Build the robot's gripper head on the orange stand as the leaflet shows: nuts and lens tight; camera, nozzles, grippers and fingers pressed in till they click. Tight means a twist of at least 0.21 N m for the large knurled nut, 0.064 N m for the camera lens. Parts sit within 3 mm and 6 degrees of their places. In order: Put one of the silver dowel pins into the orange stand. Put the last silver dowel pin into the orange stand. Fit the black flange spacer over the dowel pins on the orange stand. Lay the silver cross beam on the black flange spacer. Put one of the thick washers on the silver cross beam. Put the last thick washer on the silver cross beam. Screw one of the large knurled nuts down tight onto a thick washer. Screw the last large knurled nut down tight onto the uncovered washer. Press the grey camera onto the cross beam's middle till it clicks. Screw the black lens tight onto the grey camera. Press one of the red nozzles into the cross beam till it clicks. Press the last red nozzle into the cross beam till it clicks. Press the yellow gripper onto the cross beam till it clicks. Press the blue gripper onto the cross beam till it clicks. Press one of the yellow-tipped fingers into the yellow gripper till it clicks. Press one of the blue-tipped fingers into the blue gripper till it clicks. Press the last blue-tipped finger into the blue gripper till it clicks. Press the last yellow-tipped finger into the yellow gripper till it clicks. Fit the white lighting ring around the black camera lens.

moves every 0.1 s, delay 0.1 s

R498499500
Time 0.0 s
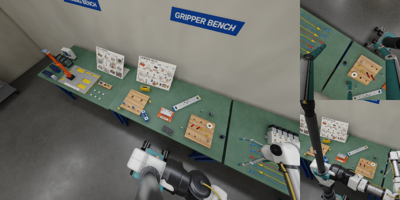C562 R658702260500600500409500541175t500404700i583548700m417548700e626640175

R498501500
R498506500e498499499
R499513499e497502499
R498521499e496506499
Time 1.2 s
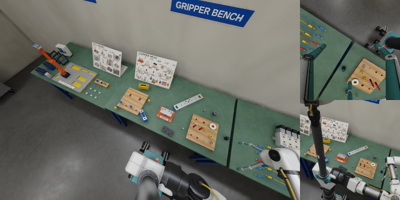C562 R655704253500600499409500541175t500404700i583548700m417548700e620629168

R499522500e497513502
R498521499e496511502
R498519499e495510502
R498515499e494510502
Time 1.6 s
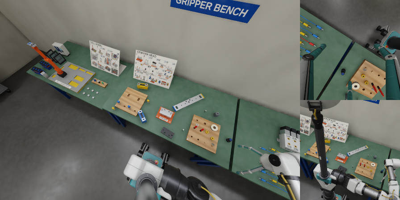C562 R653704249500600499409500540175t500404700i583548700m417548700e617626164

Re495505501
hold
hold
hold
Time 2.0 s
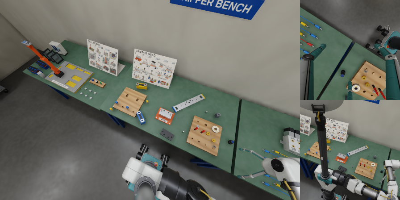C562 R651702244500600500409500540175t500404700i583548700m417548700e613622160

hold
hold
R496498511t500501500i499499500m501499500
R492497524500499500500t500507500i494497500m506497500
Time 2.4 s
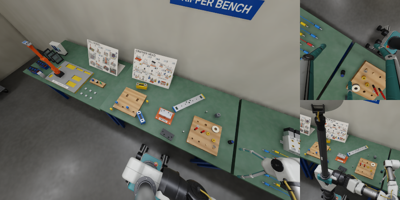C562 R651702244500600500409500541175t500404700i583548700m417548700e613622160

R488497541500498500500t500512500i490494500m510494500
R486498552500498500500t500511500i490495500m510495500
R484500558500497500500t500511500i491495500m509495500
R484501560t500511500i491495500m509495500
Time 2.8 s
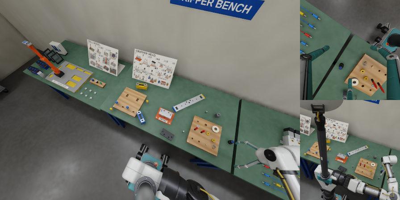C562 R647701259500600499408500539153t500417700i572541700m428541700e622630168

R484502561501497500500t500511500i491494500m509494500e532583564
R483503565501497500500t500511500i491494500m509494500e524579576
R481504570501497499500t500511500i491494500m509494500e516556581
R479505575500497499500t500511500i490495500m510495500e510530580
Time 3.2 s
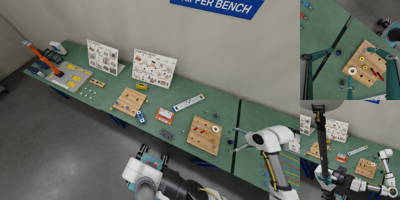C562 R642702278499600500407499536128t500430700i561535700m439535700e633657191

R478506575500496499500t500511500i490495500m510495500e505509573
R478508574500496499500t500511500i490495500m510495500e501496568
R479510573501496499500t500511500i490494500m510494500e498487562
R481513571501497499500t500512500i490494500m510494500e495487559
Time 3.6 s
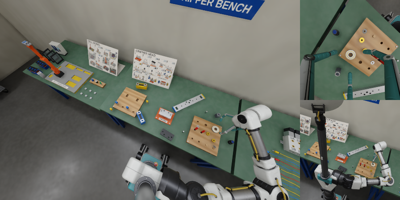C562 R634706308500600499405500531095t500447700i547527700m453527700e636665219

R483516567501497499500t500512500i490494500m510494500e492488555
R484518561501497499500t500512500i490494500m510494500e489495551
R486520554t500512500i490494500m510494500e487501545
R487522545502498500500t500513500i489494500m511494500
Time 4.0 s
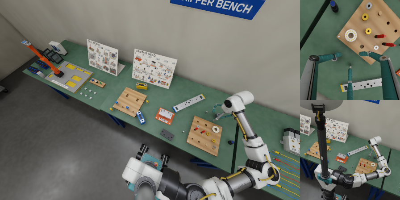C562 R629711331500600499404501527064t500463700i534520700m466520700e633660240

R490524536501498500500t500513500i489494500m511494500
R491524527501498500500t500511500i489494500m511494500
R493523519i495497500m505497500
R496521510501499499500i495497500m505497500
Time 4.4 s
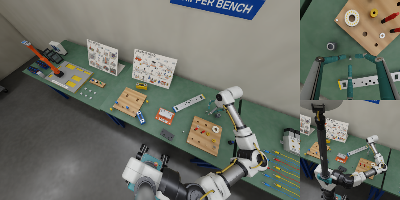C562 R626720344500600499403500525033t500480700i520512700m480512700e629663253

R498515505501499499500t500504499i496497499m504497499
R498508501t500508498i490494497m510494497
R498502500t500499500i499499500m501499500
hold
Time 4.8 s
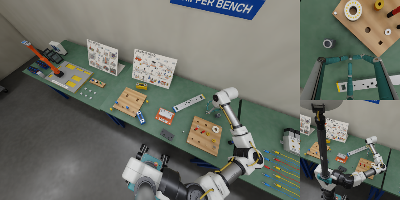C562 R625726346500600500403500524016t500486698i513507698m487507698e627665255

hold
Rt500499500
hold
hold
R498497499
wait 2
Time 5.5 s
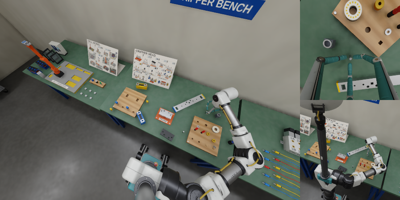C562 R625726346500600500403500524025t500481699i516509700m484509700e627666255

R498498499
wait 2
R498504502
R497510504
R497514504
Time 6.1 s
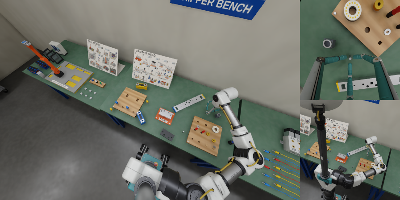C562 R625726346501600500403500524025t500481699i516509700m484509700e627666255

R498514502
R498512499
R498510499t500502500i497499500m503499500
Rt500505500i495498500m505498500
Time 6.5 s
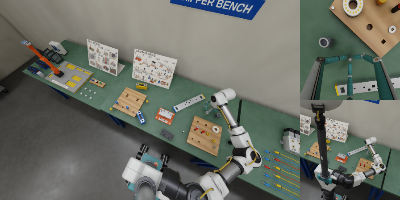C562 R624731347500600500403500524025t500481699i516509700m484509700e627668255

R499502500i495498500m505498500
Rt500505500i496497500m504497500
R499499499t500505500i496497500m504497500
Rt500505500i496497500m504497500
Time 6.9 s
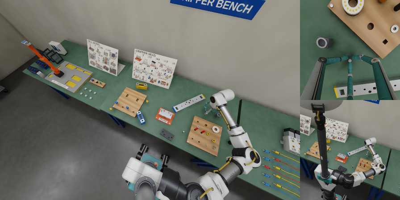C562 R624733347500600500403500524015t500486699i511507700m489507700e627669255

Rt500499500i499500500m501500500
Rt500504498i494497497m506497497
Rt500508497i489494495m510494495
Ri490494496
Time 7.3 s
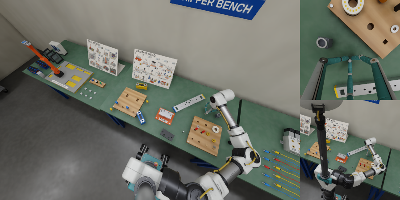C562 R624733347500600500403500524010t500488700i510506700m490506700e627669255

hold
hold
R498491499
R497483499500499500500
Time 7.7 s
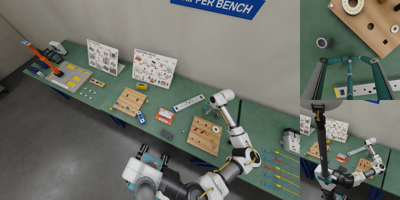C562 R624733347500600500403500524008t500489699i509505699m491505699e627669255

R493474500500497500500
R487470499500495500500
R477468499500493500500
R468468499500492500500e499487505
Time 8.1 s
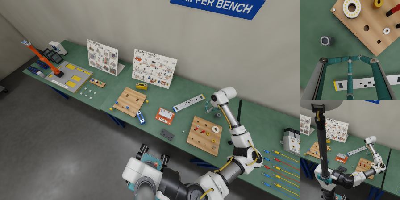C562 R622725347500600500402500520008t500489699i508505699m491505699e627666256

R457469499500490500500
R448471499500489500500
R440474498500488500500e496482512
R434477498500488500500e494478516
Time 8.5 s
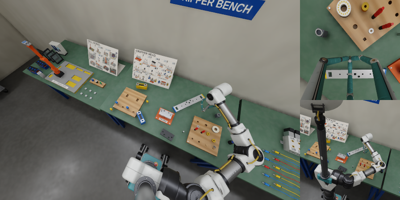C562 R607714347501600501400501508008t500489699i508505699m491505699e626662258

R431480498499487500500e492472518
R430483498499487501500e488479522
R432486498499487501500e486486523
R435488498500488501500
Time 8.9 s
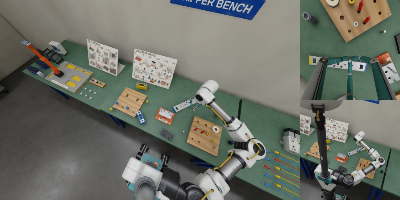C562 R583708346501600500400501492008t500489699i508505699m491505699e623653265

R439490498500489500500e484489523
R442492498500490500500e483483522
R446494498500490500500e483484521
R448495498500491501500
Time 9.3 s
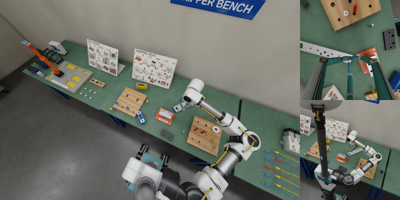C562 R564705346501600501402501480008t500489699i508505699m491505699e617648274

R453497498500491501500
R456497499500492501500
R460497499500493500500
R463498499500494500500
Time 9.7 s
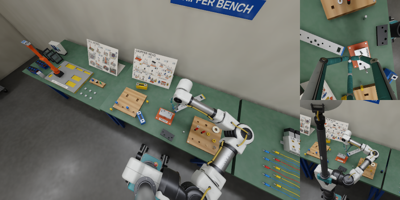C562 R545703345500600501405501468008t500489699i508505699m491505699e610646281

R467499499500494500500
R471500499500495501500i492494497m508494497
R475501499500495500500
R478501499500496500500
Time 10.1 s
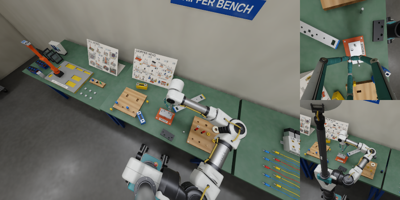C562 R535703345501600501407501462008t500489699i509505699m491505699e604646287

R484503499
R489505499
R494504499
hold
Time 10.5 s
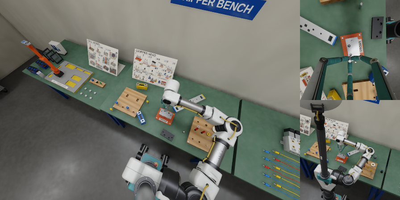C562 R529705345501600500409501459008t500489699i509505699m491505699e601646290

hold
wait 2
R499502499
R498504499
R498506499
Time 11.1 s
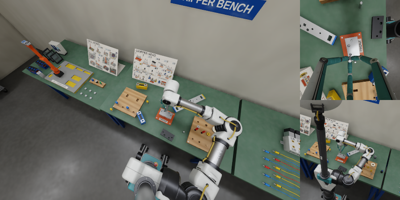C562 R529706345500600500409501459008t500489699i509505699m491505699e601647290

R498506500
R499506500e502502498
R499506499501500500500e502502498
R499505499e504502497
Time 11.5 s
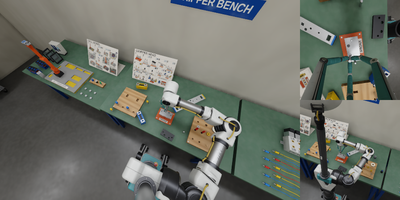C562 R528709345500600500409501459008t500489699i509505699m491505699e601648290

R498506499
R499506500500500501500
R498506499
R499506499
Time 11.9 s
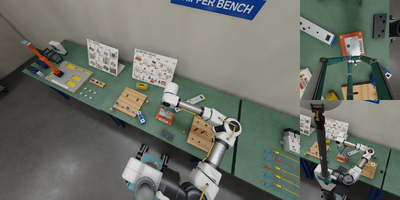C562 R528711345500600501409500459008t500489699i509505699m491505699e601649290

R498506499
R499506500
R498505499
R499504499
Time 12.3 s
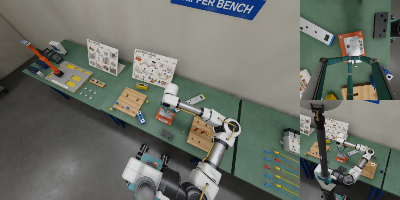C562 R528714345499600501409500459008t500489699i509505699m491505699e602651289

R499503499
R499502500
R498502500
R498502500
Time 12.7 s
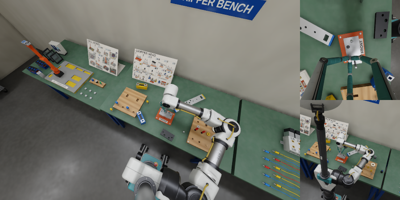C562 R528715345499600501409500459008t500489699i509505699m491505699e602652289

R498503499
R499504499
R499505499
R499506500
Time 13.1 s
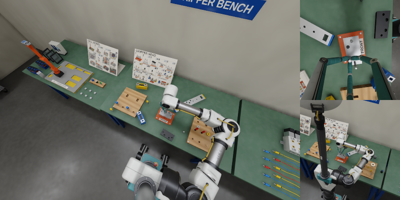C562 R528716345499600501409500459008t500489699i509505699m491505699e602653289

R499505499
R499504499
R499502499
R499502499
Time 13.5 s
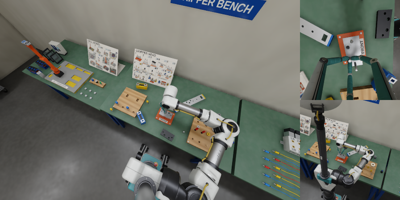C562 R528719345499600501409500459008t500489699i509505699m491505699e602654289

hold
hold
hold
Rt500503499i496497499m504497499
Rt500499500i501500500m499500500
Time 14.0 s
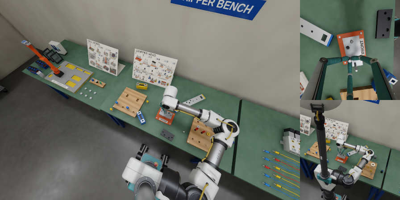C562 R528719344499600501409500459008t500489699i508505699m491505699e602654289

hold
Rt500498500i502501500m499501500
Rt500498500i502501500m499501500
Rt500497500i503502500m497502500
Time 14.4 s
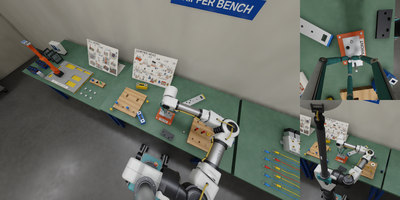C562 R528719344499600501409500459012t500487699i510506700m489506700e602654289

Rt500495500i506503500m495503500
R498499500
Rt500497500i503502500
hold
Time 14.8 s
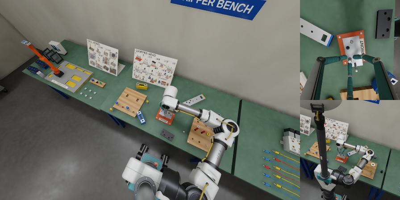C562 R528719344499600501409500459024t500482699i516509700m484509700e602654289

R499492500
R499482499
R499470499
R498462499
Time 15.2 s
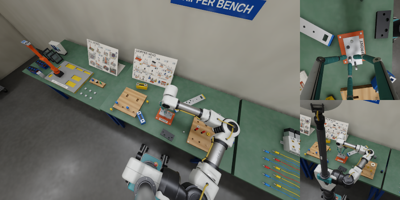C562 R528716344499600501409500459025t500481699i516509700m484509700e602653289

R498461500
R499464500
R499474499
R499486499
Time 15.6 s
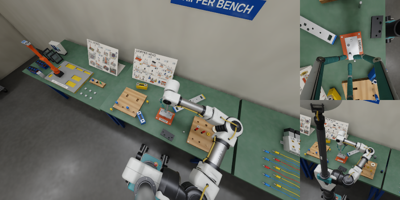C562 R528704345499600501409500459025t500481699i516509700m484509700e601646290

hold
hold
hold
hold
B499499499
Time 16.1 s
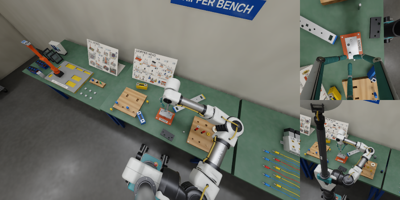C562 R528701345499600501409500459025t500481699i516509700m484509700e601645290

B492493496
B483484492
B477478489
B480480490
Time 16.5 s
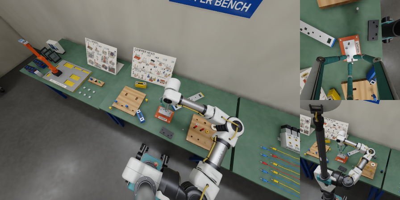C562 R530701343500600501409500459025t500481699i516509700m484509700e603645290

B489489494
hold
hold
hold
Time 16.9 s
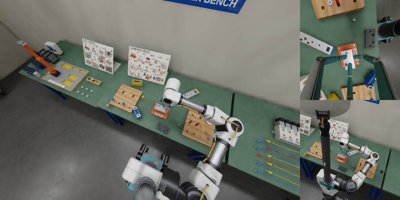C562 R527701345499600501409499459025t500481699i516509700m484509700e598645291

hold
hold
hold
R509500491 B500500500
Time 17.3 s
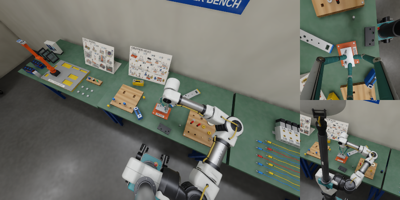C562 R528701345500600501409500459025t500481699i516509700m484509700e601645290

R516502483500499500500
R527505473
R535508467500498500500
R542513461
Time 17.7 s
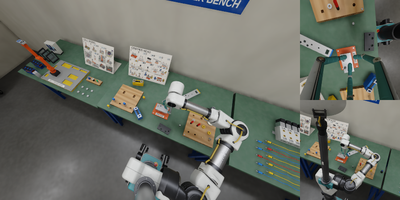C562 R535702338499600501409500458025t500481699i516509700m484509700e607646285

R544518459499498499500
R541521461499498499500
R537524465499498499500e531513455
R530526471499498500500
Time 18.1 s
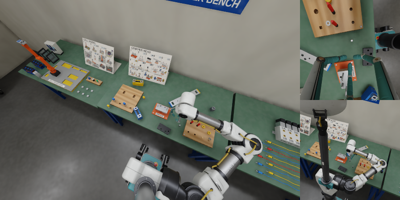C562 R550709325499600501410500456025t500481699i516509700m484509700e620651270

R524528476
R517528483499498500500
R511527489
R506523493
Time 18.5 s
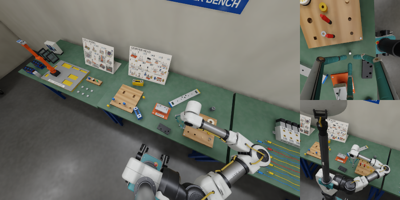C562 R559719317499600500411499454025t500481699i516509700m484509700e627656258

R502518496
R500511498
hold
hold
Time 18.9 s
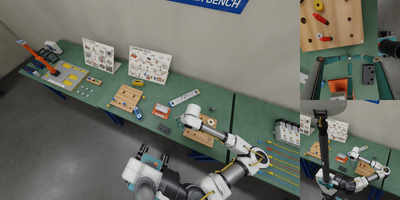C562 R560725315499600500412499453025t500481699i516509700m484509700e628660255

hold
R497504501500490499500
R496509502500482499500
R497513502500483500500
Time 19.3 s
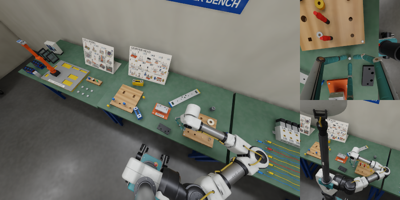C562 R560726316500600500415500448025t500481699i516509700m484509700e628660255

R498514501
R499513500
R498511500t500502500i497498500m503498500
R498506500t500504500i495497500m505497500
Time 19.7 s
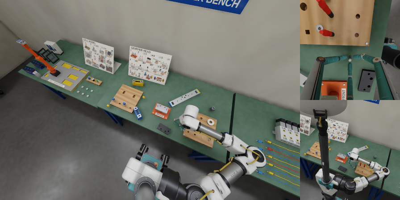C562 R560731316499600500421499438025t500481699i516509700m484509700e628663255

Rt500504500
Rt500504500i495497500m505497500
Rt500504500i495497500m505497500
Rt500504500i495497500m505497500
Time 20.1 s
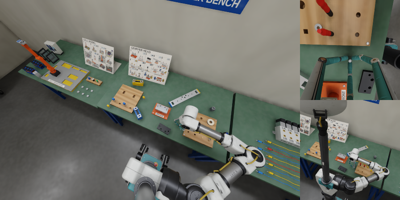C562 R560733316499600500421499439012t500487699i510506700m490505700e628664255

Rt500504500i499500499m501500499
Rt500503499i494497497m506497497
Rt500506497i489493495m512493495
hold
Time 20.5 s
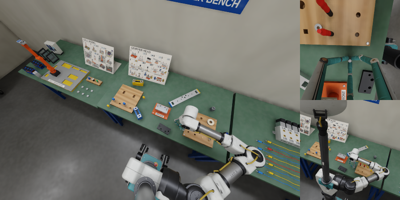C562 R560733316499600500421499439009t500489699i509505699m491505700e628664255

Rt500506498i490494496m510494496
Rt500507498i490495496
hold
hold
R499491500500499500500
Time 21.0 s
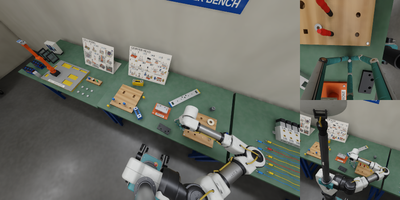C562 R560733316499600500421499439008t500488699i509504699m492504699e628664255

R498483500500497500500
R496474503500492499500
R494468505500487499500e498481508
R490463511500482500500e495478513
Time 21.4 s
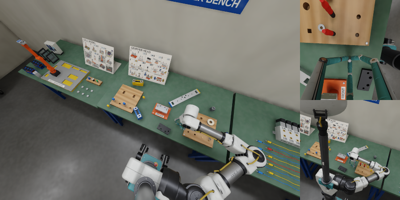C562 R559728317499600500424500436008t500488699i509504699m492504699e628662256

R486460516500478500500
R479458523500474500500
R475458528499472500500
R471459532500471500500
